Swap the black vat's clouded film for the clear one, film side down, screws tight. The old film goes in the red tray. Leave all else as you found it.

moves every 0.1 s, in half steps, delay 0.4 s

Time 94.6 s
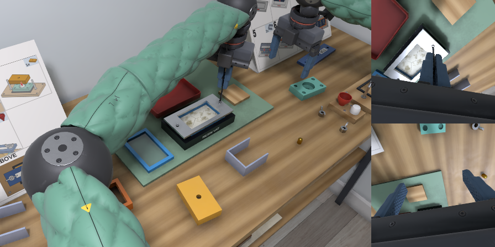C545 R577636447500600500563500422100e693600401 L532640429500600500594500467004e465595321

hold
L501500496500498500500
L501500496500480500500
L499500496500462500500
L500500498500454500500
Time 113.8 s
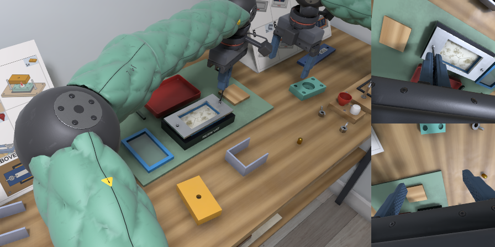C545 R577636447500600500563500422100e693600401 L532641429500600500440500420004e470575317

L500492498500444500500
L499486496500478500500
hold
L501492496500508500500
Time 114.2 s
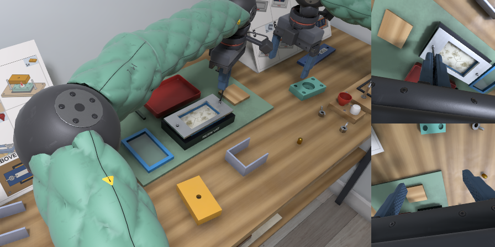C545 R577636448500600500563500422100e693600401 L532641429500600500457500410004e470574317

L501494496500548500500
L499496496500590500500
L499498496500606500500
L500498498500610500500
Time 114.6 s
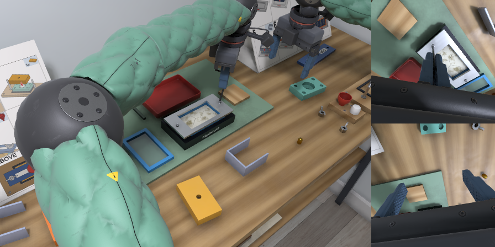C545 R577636448500600500563500422100e693600401 L532640429500600500473500404004e471571317

L502498498500610500500
L501498496500612500500
L499496496502614500500e503530512
L499496496500612500500
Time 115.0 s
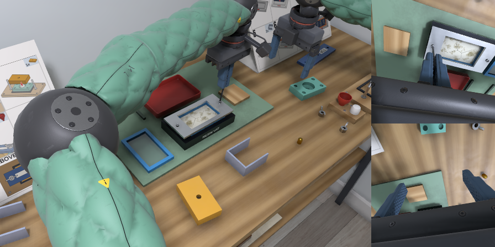C545 R577636448500600500563500422100e693600401 L531639428500600500420499441004e469576317

L499496496500612500500
L499498496500606500500
L497498497500606500500
L500496498500606498500
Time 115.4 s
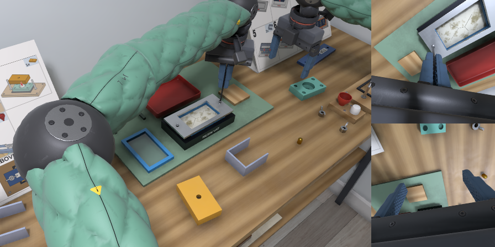C545 R577636448500600500563500422100e693600401 L531640428500600500402499522004e467581318

L500496498500606500500
L499496496500606500500
L499498496500608500500
L500498498500606500500
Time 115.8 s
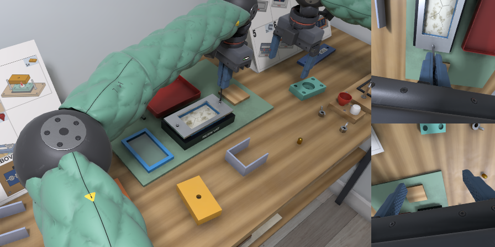C545 R577636448500600500563500422100e693600401 L531640428500600500450500586004e466585319

L500496498500604500500
L500496498500606500500
L500496498500608500500
L499498496500606500500e513516511
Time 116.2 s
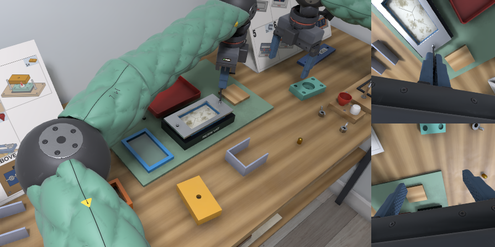C545 R577636448500600500563500422100e693600401 L531640428500600500528500596004e465590319

L499498496500586500500
L500498498500544500500
L502500498
L502502498
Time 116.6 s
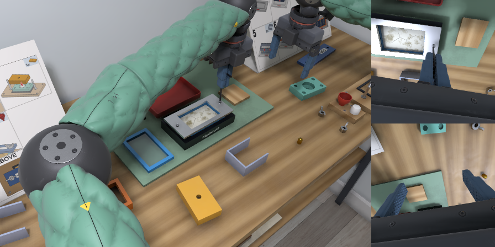C545 R577636448500600500563500422100e693600401 L531640428500600500589500546004e465593320

L499502496
L499502496
L499504496
hold
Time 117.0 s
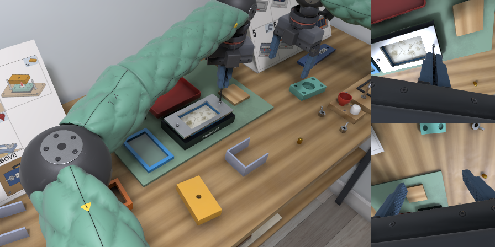C545 R577636448500600500563500422100e693601401 L531640428500600500598500518004e465594320

L500504498
hold
hold
L499504496500454500500
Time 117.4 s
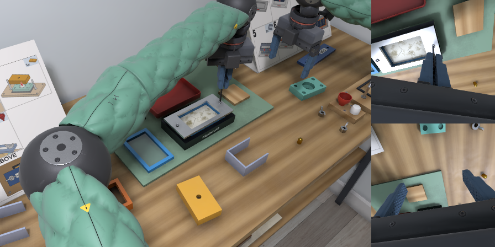C545 R577636447500600500563500422100e693601401 L531640428500600500598500519004e465594320

L499504496500408500500
L499504496500390500500
L499504496500388502500
L499504496500390502500
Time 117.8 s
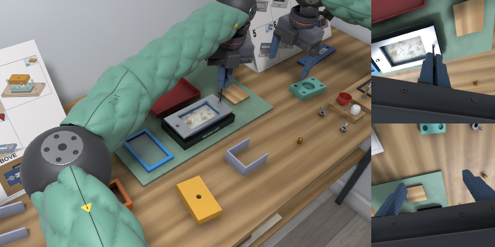C545 R577636447500600500563500422100e693601401 L531640428500600500597500523004e465594320

L499504496500386500500
L499504496500388500500
L499504496500388500500
L499502496500388502500e516490509
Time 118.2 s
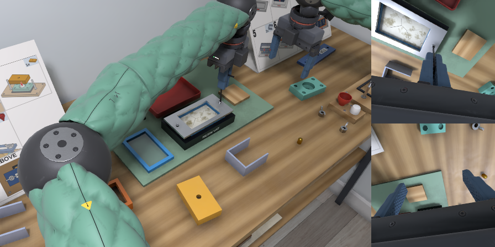C545 R577636447500600500563500422100e693601401 L532640428500600500551500586004e465592320

L499502496498388502500
L499502496498388500500
L499502496500388500500
L499502496500386500500e515488505
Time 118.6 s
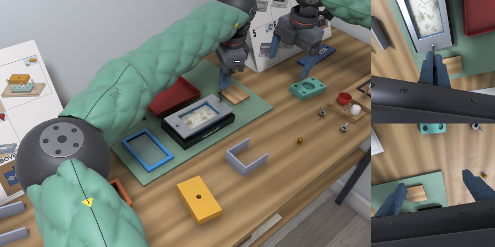C545 R577636448500600500563500422100e693601401 L532640428501600501470500595004e465589319

L499502496500388500500
L499502496498408500500
L501502496498450500500
hold
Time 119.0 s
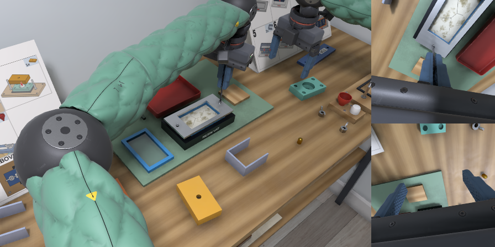C545 R577636448500600500563500422100e693600401 L532640428500600500409500541004e466585319

hold
hold
L499498496500462500500
L500498498500422500500
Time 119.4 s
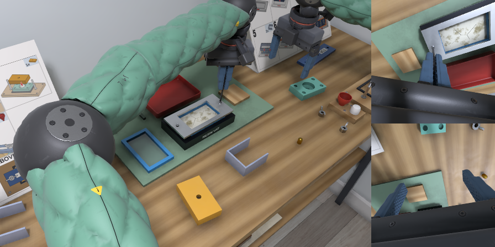C545 R577636448500600500563500422100e693600401 L532641428500600500401500489004e467581318

L500498498498410500500
L500498498498408498500
L499498496500408498500
L497498497500408498500
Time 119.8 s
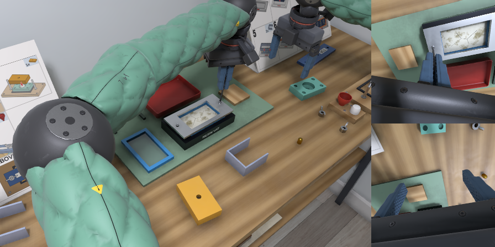C545 R577636448500600500563500422100e693600401 L531641428500600500405500469004e468580318

L497498497500408498500
L499498496500410498500e518488506
L499498496498410498500
L499498496500408498500
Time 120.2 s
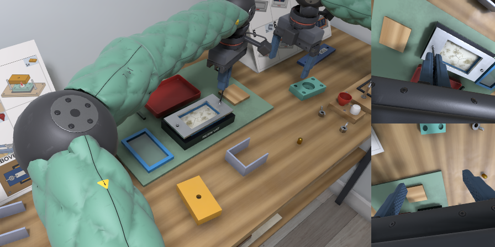C545 R577636448500600500563500422100e693600401 L531641428502600499448500415004e469576318

L499498494500410498500
L499498494500414498500
L499498494500446500500
hold
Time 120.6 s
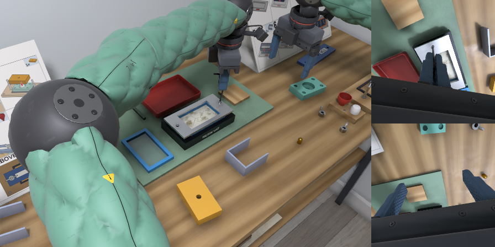C545 R577636447500600500563500422100e693600401 L531641428504600500514500401004e470571316

hold
hold
L497488495498510500500
L494480493500522502500
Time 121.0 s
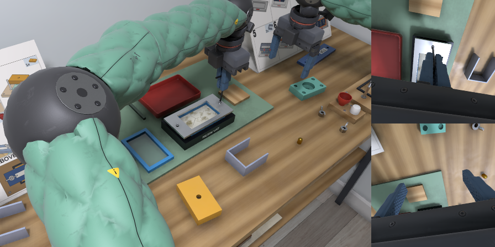C545 R577636448500600500563500422100e693600401 L531641428504600503560501420004e471566314

L491482490500540502500
L489488488500560502500
L485496487503582503500
L482496484505596503500
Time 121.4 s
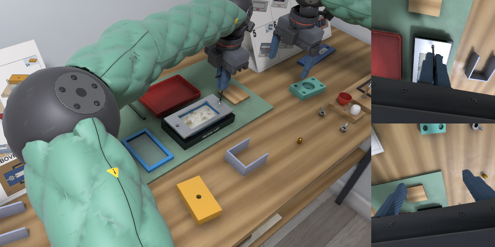C545 R577636448500600500563500422100e693600401 L531640428504600503556500417004e471566314

L481496482505604503500
L481494482503608505500
L481496482503610505500
L483496481503610503500
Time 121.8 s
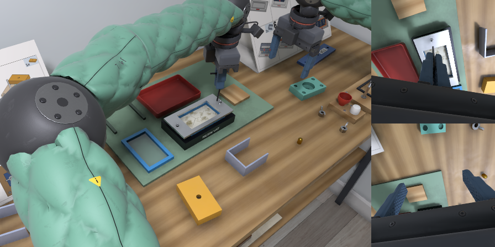C545 R577636448500600500563500422100e693600401 L528638426503600503508502400004e467568313

L480496482505610503500e479532497
L481496482505610505500
L481494482503610505500
L481494482503608505500
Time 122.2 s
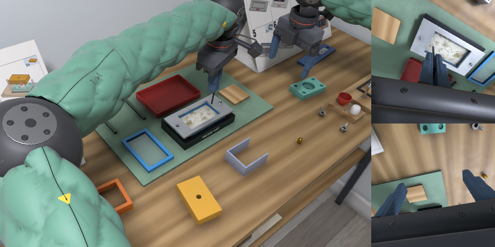C545 R577636447500600500563500422100e693600401 L524638422502600503433504426004e460574311

L481496482503610503500
L480496484503608503500
L481496482503610503500
L483496481503608505500
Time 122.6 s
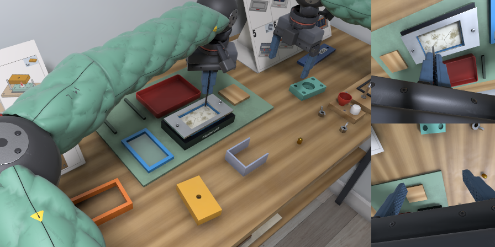C545 R577636447500600500563500422100e693600401 L520638419502600504400502500004e454579308

L481496482503608505500e489524498
L481496482503608505500e489522496
L481496482503610505500
L481496482501608504500
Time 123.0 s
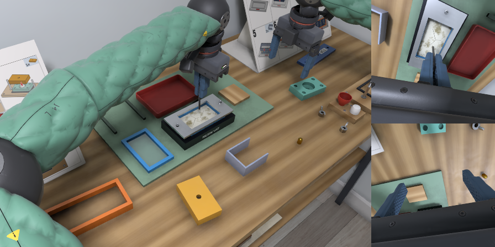C545 R577636448500600500563500422100e693600401 L516638416503600505433498574004e448584305

L481496482501612504500
L481496482503612505500
L481494482503610505500
L481494482501610506500e493518497
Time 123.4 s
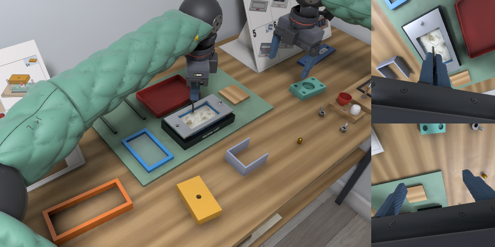C545 R577636447500600500563500422100e693601401 L512637412503600505509495599004e444588302

L481494482501606506500e493514495
L481496482503606505500
L484496483503592503500
L487498487501578504500
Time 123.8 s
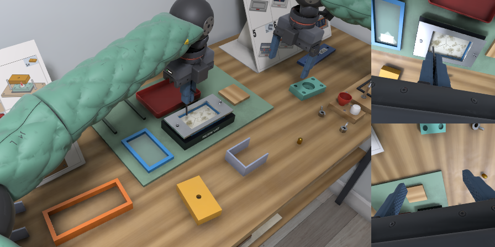C545 R577636448500600500563500422100e693601401 L508637409503600504580495560004e440593299

L490496490501558504500
L494496491500542502500
L497496495500522500500
L499496496500506500500
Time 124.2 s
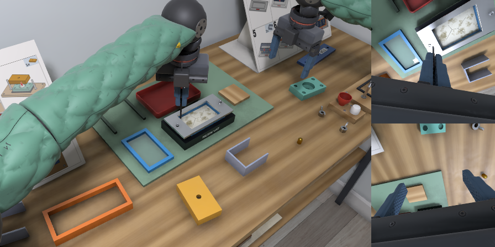C545 R577636447500600500563500422100e694600401 L504637406503600504599498490004e436595296

hold
hold
hold
L499508496
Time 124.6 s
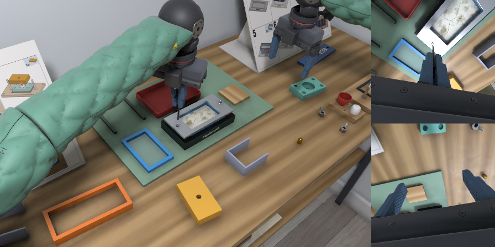C545 R577636448500600500563500422100e694600401 L503637405503600504593499464004e435596295

L497518497
L497518497
L500510498
L500506498
L499504496
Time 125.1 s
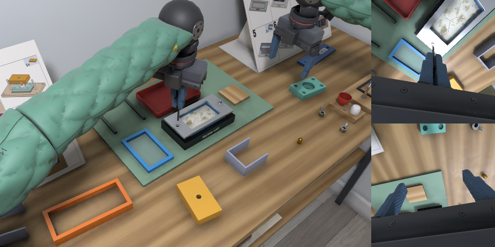C545 R577636447500600500563500422100e694600401 L503638405502600504593499464004e435597295

L499504496
L499506496
hold
hold
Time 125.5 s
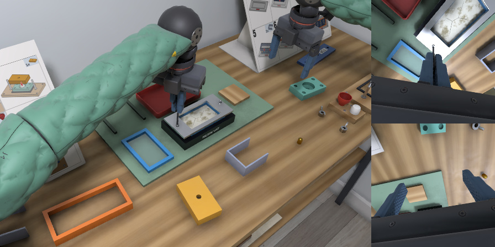C545 R577636448500600500563500422100e694600401 L502641405502600504593499464004e435599295

L500500498
hold
hold
L501500496500456502500
L501500496500410502500e510490510
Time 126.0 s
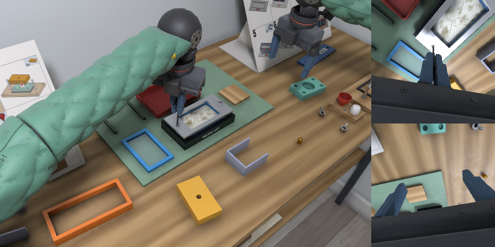C545 R577636448500600500563500422100e693600401 L502642405503600504593499464004e434599295

L502500498500394500500
L502500498500394500500
L502500498500396500500
L500500498500392500500e516488515
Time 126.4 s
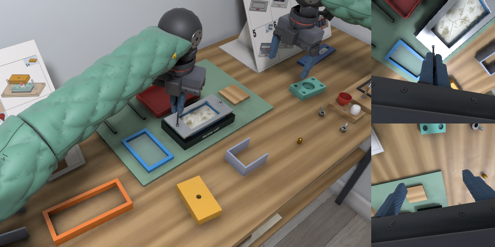C545 R577636448500600500563500422100e693600401 L503642405502600504597499476004e435599295

L500500498500392500500
L500500498500392500500
L500500498500390500500
L500500498500388500500e518488516
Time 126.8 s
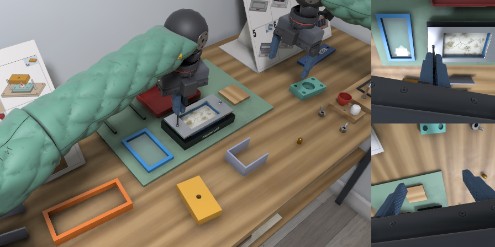C545 R577636448500600500563500422100e693601401 L503642405498600504585499553004e436595296

L500500498498392502500
L500500498498392502500
L498500498500390500500
L498500498500388500500
